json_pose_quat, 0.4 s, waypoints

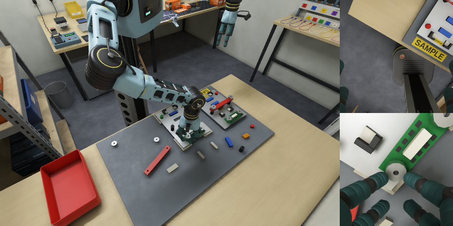R 439 -317 80, 1 -8 -100, 99 13 0, 16, tips 19 -16 131, 19 16 131, -19 16 131, -19 -16 131. L 436 182 315, 0 0 -100, 0 -100 0, 112, tips 19 66 131, 19 -66 131, -19 -66 131, -19 66 131. Base. Camera 550 -733 716, -29 60 -75, 91 42 -1
{"right": {"position": [0.439, -0.317, 0.080], "rotation": [0.031, 0.659, 0.751, -0.029], "gripper": 0.016, "thumb": [0.019, -0.016, 0.131], "index": [0.019, 0.016, 0.131], "middle": [-0.019, 0.016, 0.131], "ring": [-0.019, -0.016, 0.131]}, "left": {"position": [0.436, 0.182, 0.315], "rotation": [0.000, -1.000, 0.000, 0.001], "gripper": 0.112, "thumb": [0.019, 0.066, 0.131], "index": [0.019, -0.066, 0.131], "middle": [-0.019, -0.066, 0.131], "ring": [-0.019, 0.066, 0.131]}, "base": [0.000, 0.000, 0.000]}

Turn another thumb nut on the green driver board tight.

{"right": {"position": [0.454, -0.305, 0.080], "rotation": [0.041, 0.172, 0.984, -0.009]}, "left": {"position": [0.436, 0.183, 0.315]}}
